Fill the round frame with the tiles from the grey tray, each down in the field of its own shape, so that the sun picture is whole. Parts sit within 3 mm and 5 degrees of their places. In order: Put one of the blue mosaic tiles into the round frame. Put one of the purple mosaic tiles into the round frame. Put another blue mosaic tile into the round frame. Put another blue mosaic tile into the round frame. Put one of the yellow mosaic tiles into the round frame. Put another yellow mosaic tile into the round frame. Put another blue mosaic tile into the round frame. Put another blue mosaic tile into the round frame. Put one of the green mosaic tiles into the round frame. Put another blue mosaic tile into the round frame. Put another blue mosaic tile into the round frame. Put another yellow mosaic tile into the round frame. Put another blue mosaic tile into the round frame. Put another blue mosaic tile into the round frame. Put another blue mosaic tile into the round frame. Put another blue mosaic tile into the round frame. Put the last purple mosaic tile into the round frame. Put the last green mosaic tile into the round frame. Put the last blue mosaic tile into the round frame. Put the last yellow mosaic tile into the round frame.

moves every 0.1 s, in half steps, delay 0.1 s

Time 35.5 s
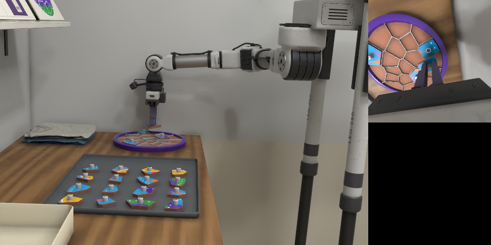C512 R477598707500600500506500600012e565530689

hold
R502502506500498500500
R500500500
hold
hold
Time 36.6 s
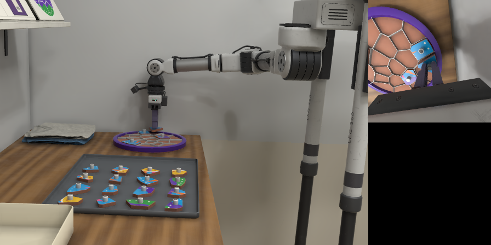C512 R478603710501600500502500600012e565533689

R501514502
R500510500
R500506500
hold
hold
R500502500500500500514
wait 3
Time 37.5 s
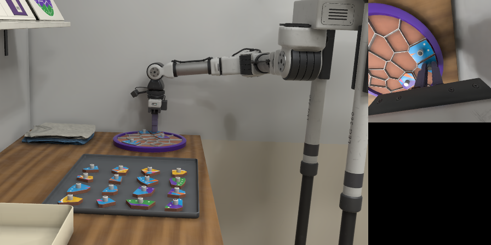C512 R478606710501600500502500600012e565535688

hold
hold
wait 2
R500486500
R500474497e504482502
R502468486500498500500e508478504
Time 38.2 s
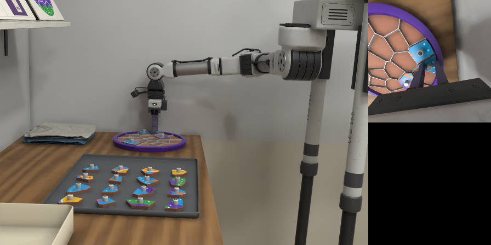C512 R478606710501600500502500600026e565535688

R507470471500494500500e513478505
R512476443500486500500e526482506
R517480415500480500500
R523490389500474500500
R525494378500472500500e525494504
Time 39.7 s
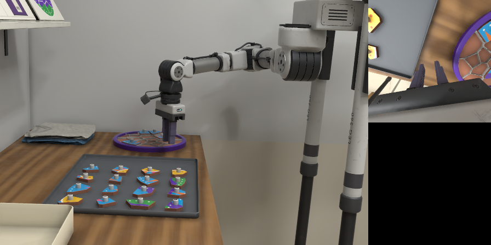C512 R494598633500600501444499583026e564530689

R525506368498470501500
R526514372500470500500
R523516389499474498500
R518520414499480498500
R513518442497486500500
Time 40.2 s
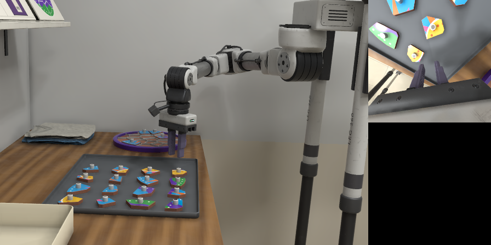C512 R500600601500600501425500566026e542533680

R506514464498492501500
R503508483500496500500
hold
R500500500
hold
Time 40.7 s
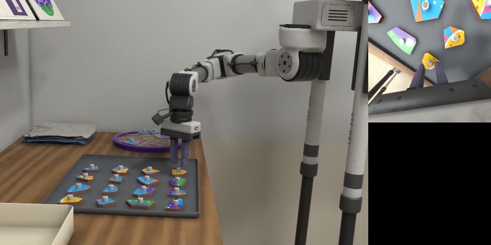C512 R502603592501600500420500560026e535536675

R500502500
R500514500e500500500
R500528500
R499528498
R499520498
R498510501
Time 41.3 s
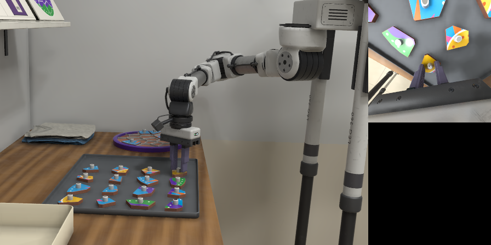C512 R502608592501600500420500560026e535537675

hold
hold
R500500500500500500474
hold
hold
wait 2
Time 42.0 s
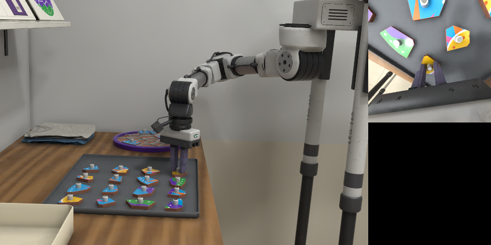C512 R502609592501600500420500560013e535538675

hold
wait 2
R500484500
R500470503
R498460514500504500500
R493460529500510500500
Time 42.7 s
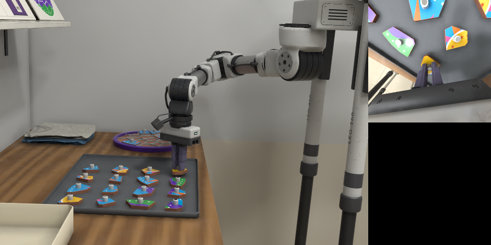C512 R502606592500600500420500560011e535537675

R484464557500520500500
R476474588500530500500e566476539
R470484614500538500500e584482544
R466492626500544500500e586484540
R463496633500546500500
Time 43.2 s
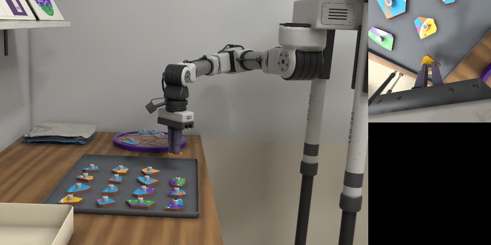C512 R497598609500600500434500575011e548531683

R463498636500546500500
R463500636501544502500
R464500634503544500500e541494510
R463500633502546499500e533490509
R463498633500546500500e523494506
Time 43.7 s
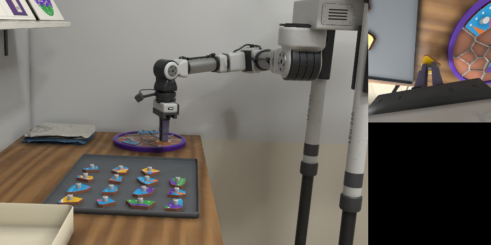C512 R488598643500600500468501595011e565531689

R463500636501546502500e514502502
R464502630501544502500e503500500
R470506611500538500500
R476508588502530499500
R482506559503520500500
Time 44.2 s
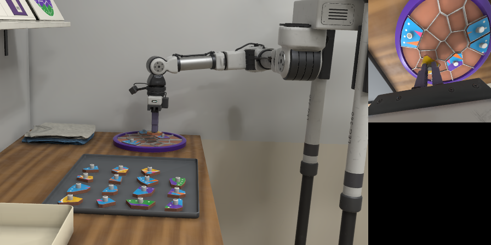C512 R479598676501600499507501600011e568530689

R488504535503512500500
R494502516
hold
R500500500
hold
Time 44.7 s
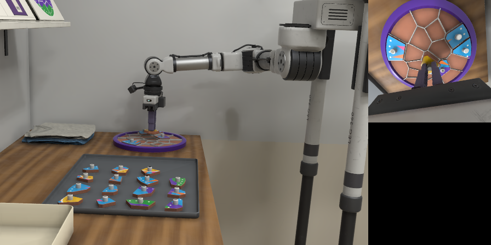C512 R477599685501600500517500599011e566531689

R500502500
R500514500
R500526500
R500530500
R500524500500502500500
R500518500e502506499
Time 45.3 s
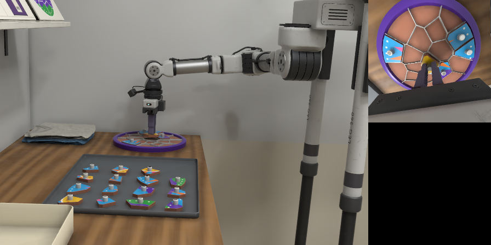C512 R477603685501600500517500599011e566534689

R500514500
R500508500
R500506500
hold
hold
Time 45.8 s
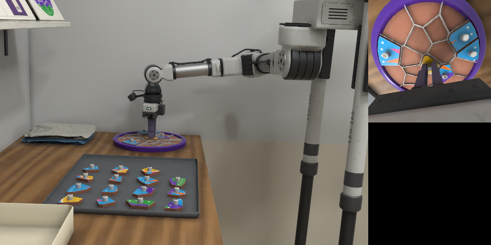C512 R477606685501600500518500598011e566535689

R500502500500500500515
hold
hold
hold
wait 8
R500488500
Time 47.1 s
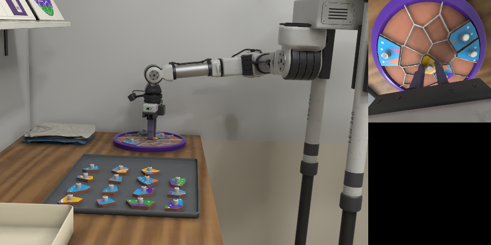C512 R477607685501600500518500598026e566535689

R499474498
R501466487500496500500
R501470470500494500500e504480502
R503476442500490500500e498484501
R503482413500484500500e493484500
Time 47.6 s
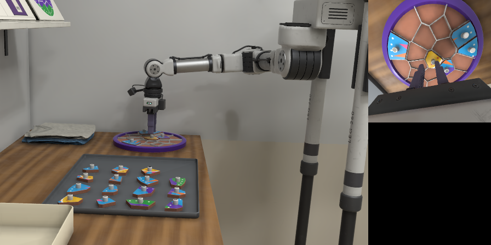C512 R477600681500600500515500599026e566532689

R504490387500480500500
R505494375500478500500
R505496367499476498500e467502491
R507500366499476498500e458498488
R507500366500476500500e446502482
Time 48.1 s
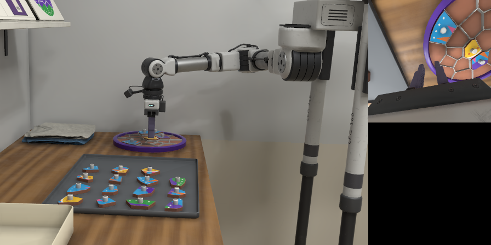C512 R478598651500600500496500600026e561531688

R507502366498476501500e441506478
R505500367497476500500e432504472
R505502367499476498500
R507506366500476500500
R506512369500476500500e421516453
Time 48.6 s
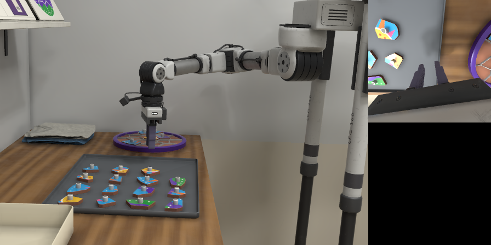C512 R480598617501600501475500597026e545532682

R506518389498480501500e430514451
R504520412498484501500e443512457
R502518440500490500500e462514470
R501514463499494498500e475510478
R500508483
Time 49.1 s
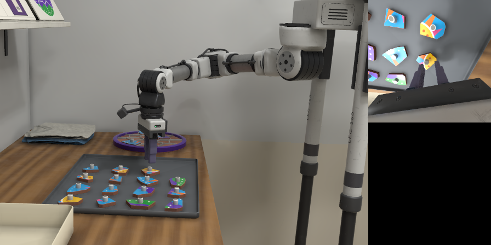C512 R481602594500600501462499592026e529535670

hold
hold
hold
R500514500
R500528500
R500530500
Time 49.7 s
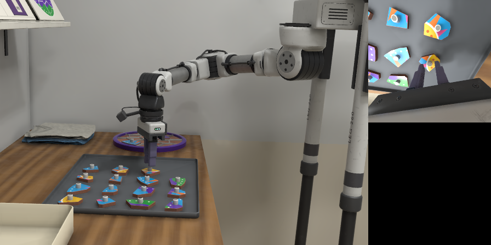C512 R481605592501600500461500592026e527536669

R498520501
R500510500
hold
R500500500
R500498500500500500474
hold
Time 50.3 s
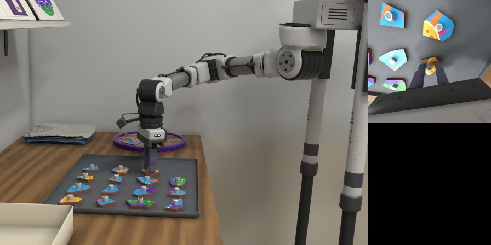C512 R481609592501600500461500592026e528539669

R500500500
hold
hold
hold
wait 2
R500486500
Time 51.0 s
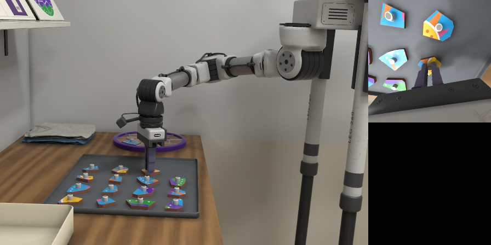C512 R481609592501600500461500592011e528539669

R500470503
R498460514500508500500
R495458531500518500500e518476519
R488464560500534500500e532476529
R482474586500550500500e549484539
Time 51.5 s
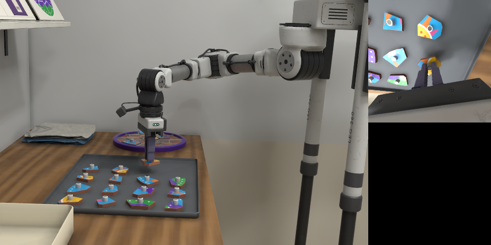C512 R480600597500600500469500595011e529535671

R476484612500564500500e561494543
R473490626500572500500e565496540
R472496634500576500500e560498534
R472500634500576500500e554498528
R473500636502576499500e548500523
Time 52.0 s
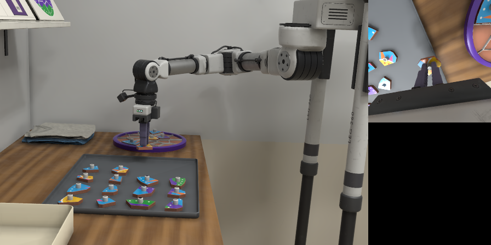C512 R474597627500600499528500596011e544533681

R472500634502576499500e539502517
R472498634501578502500e531500513
R473500633501578502500e524500510
R473502633500576500500e513498505
R474504630500574500500
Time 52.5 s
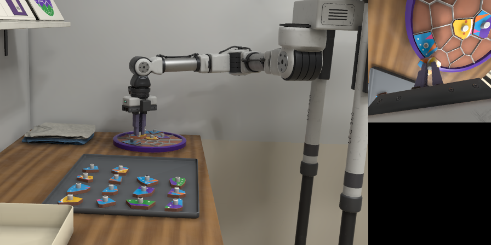C512 R467598661500600499583500556011e553533685

R476504612503564500500
R481506589503550500500
R488506560502534499500
R492504537500522500500
R496502515
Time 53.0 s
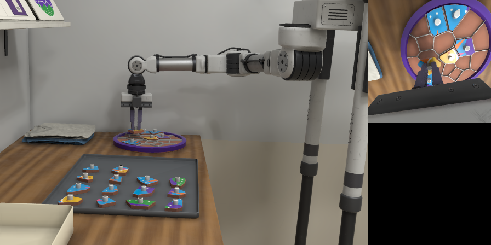C512 R462599684501600500599499513011e552535684

R498500504
hold
hold
R500514500
R500528500e499506498
R500532500
